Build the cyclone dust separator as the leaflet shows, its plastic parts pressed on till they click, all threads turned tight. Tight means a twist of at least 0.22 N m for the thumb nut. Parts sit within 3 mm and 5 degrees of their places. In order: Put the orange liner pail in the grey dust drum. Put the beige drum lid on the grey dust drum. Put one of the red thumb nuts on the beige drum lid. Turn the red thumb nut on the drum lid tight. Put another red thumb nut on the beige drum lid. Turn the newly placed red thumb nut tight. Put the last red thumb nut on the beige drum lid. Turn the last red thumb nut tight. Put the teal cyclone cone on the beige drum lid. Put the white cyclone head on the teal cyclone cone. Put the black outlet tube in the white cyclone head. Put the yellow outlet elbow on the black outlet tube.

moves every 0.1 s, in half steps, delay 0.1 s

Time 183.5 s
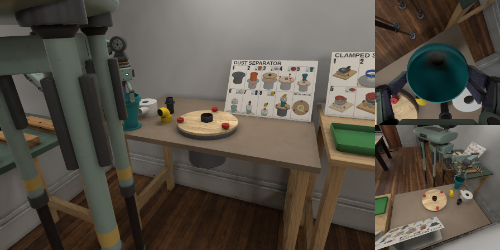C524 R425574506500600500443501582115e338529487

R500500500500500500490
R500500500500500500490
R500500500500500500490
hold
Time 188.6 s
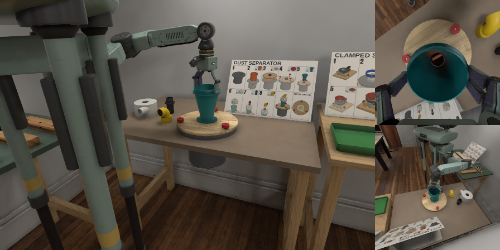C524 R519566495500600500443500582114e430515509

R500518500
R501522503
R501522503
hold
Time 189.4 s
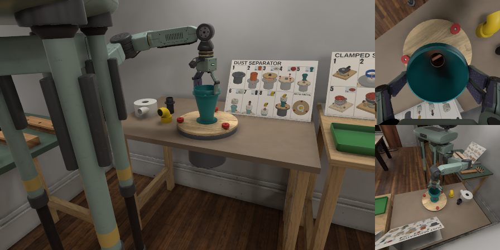C524 R518566495500600500443500582114e429516509

hold
hold
R500498500500500500500
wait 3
R500500500500500500510
hold
hold
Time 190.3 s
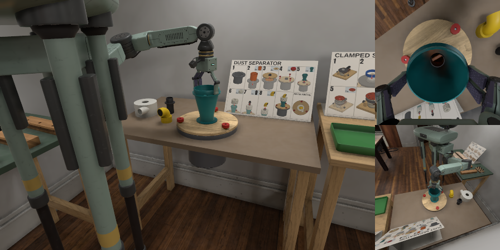C524 R518566495500600500443500582116e429515509

hold
R500492500
R502474501
R502450501500498500494
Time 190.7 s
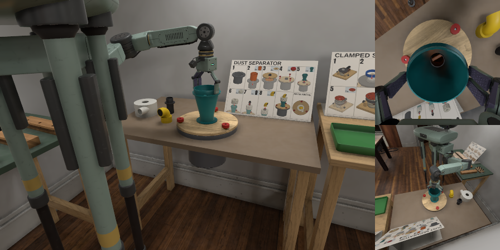C524 R518565496500600500443500582120e430514509

R497426503500492500500
R479426514500488500487
R445458535500486500500
R418496554500486500491
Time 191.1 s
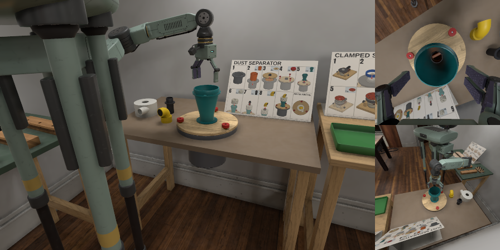C524 R515551498500600500438500578107e425508508

R407514563500486500500
R409520561500486500491
R409522561499486502500
R409524561499488502491
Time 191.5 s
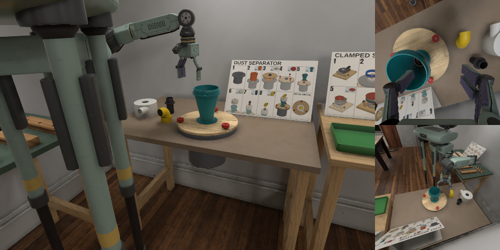C524 R495554511501600501430500571095e404511511

R409522561499488502500
R410522559499488502491
R408520559499486502500
R410520559500486500492
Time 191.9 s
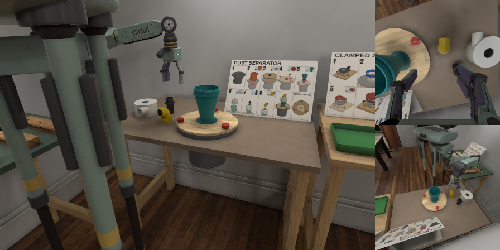C524 R475559524500600500423500564083e385515511

R409522561500486500500
R407522561499488502492
R410522559499488502500e440508479
R412520560500486500491e444510478
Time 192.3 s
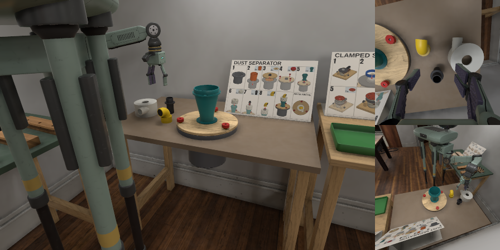C524 R455563538501600500417501556072e370519507

R409520561502486501500
R410524559502486501492
R417532556500488500500
R431544545499490502500
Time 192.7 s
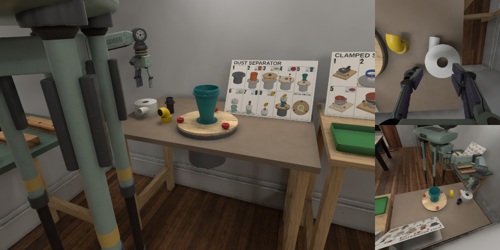C524 R436568551501600500412501547061e359523503

R460558527
R487560508
R499548502
R500530500
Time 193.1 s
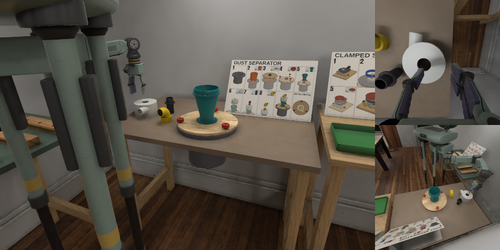C524 R428580556500600499410501544061e356529502

R501514498
hold
hold
R500514500
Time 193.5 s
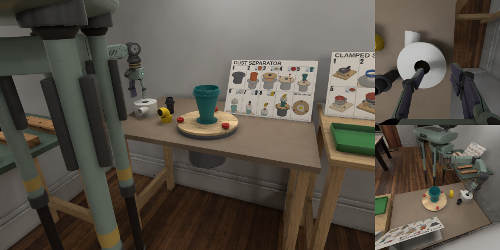C524 R428583556500600500410500544061e356530502

R498528499
R496542499
R498546499
R500540500
